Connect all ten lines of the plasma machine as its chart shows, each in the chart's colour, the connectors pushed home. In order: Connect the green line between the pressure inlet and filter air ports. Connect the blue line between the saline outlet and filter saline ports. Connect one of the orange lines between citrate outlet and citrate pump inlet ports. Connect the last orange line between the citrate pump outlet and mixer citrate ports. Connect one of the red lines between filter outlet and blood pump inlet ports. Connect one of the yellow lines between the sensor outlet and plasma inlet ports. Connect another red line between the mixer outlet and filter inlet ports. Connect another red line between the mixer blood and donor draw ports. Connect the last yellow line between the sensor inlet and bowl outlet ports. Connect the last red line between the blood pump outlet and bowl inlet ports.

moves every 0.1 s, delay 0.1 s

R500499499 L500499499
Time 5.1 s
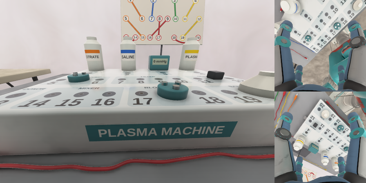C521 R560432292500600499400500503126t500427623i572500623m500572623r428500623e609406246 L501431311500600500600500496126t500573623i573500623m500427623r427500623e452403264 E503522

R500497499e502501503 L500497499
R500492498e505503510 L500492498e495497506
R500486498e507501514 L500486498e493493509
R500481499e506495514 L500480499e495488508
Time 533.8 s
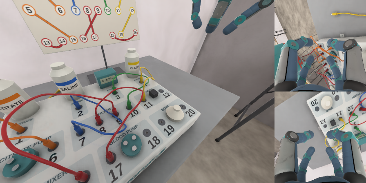C540 R539505307490600502419491558040t500474623i526500623m500527623r474500623e614459286 L397516271521570432420552530044t500528623i529500623m500472623r471500623e360447245 E500541

L502509531496491501500
L502508526498495501500
L502506518
L501503510500499500500
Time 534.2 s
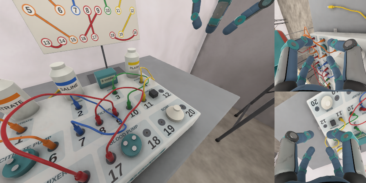C540 R539505307490600502419491558040t500474623i526500623m500527623r474500623e614459286 L398520284528567431417552517044t500528623i529500623m500472623r471500623e365451257 E500541

L501500504
L500499500
hold
hold
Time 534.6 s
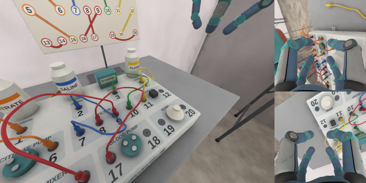C540 R539505307490600502419491558040t500474623i526500623m500527623r474500623e614459286 L398520286529567431417553516044t500528623i529500623m500472623r471500623e366452260 E500541

hold
B500500501
B495500509
B485500525
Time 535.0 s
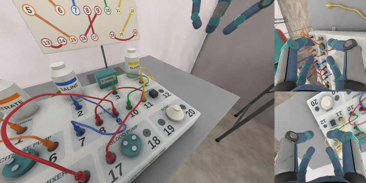C540 R539505307490600502419491558040t500474623i526500623m500527623r474500623e614459286 L398520286529567431417553516044t500528623i529500623m500472623r471500623e366452260 E500541

B477500543
L499497494 B472500555
B470502560
R499500502 B473503558
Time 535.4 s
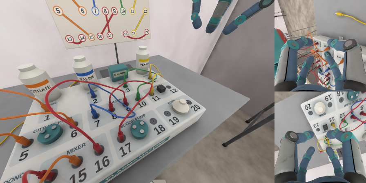C540 R539505307490599502419491558040t500474623i526500623m500527623r474500623e615459287 L398520285529567431417553516044t500528623i529500623m500472623r471500623e367452264 E500541

L500500501 B481504551
B491505537
R500499501
R501500502 L501499503500500500500
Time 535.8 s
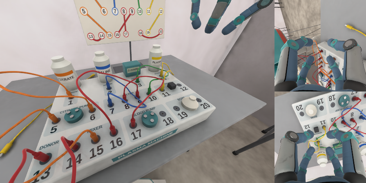C540 R539505307490600502419491558040t500474623i526500623m500527623r474500623e614459286 L398521285529567431417553516044t500528623i529500623m500472623r471500623e366452261 E500541

R503499499 L502498501
hold
hold
hold
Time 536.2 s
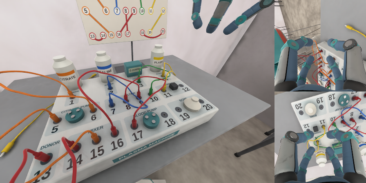C540 R539505307490600502419491558040t500474623i526500623m500527623r474500623e614459287 L398520286529567432417553517044t500528623i529500623m500472623r471500623e366452260 E500541

hold
hold
hold
L500505499 B500500500
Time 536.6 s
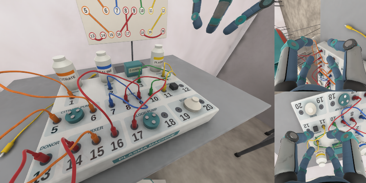C540 R539505307490600502419491558040t500474623i526500623m500527623r474500623e614459286 L398520286529567431417553517044t500528623i529500623m500472623r471500623e366452260 E500541

L500512500
L499523501
L499533499
L500541497
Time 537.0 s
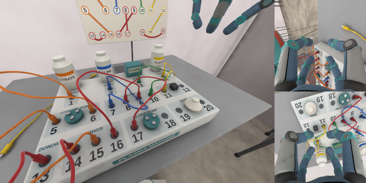C540 R539505307490600502419491558040t500474623i526500623m500527623r474500623e614458286 L398528286529567431417553516044t500528623i529500623m500472623r471500623e367455261 E500541

L502547498
L502549498
L502548497
L502543497
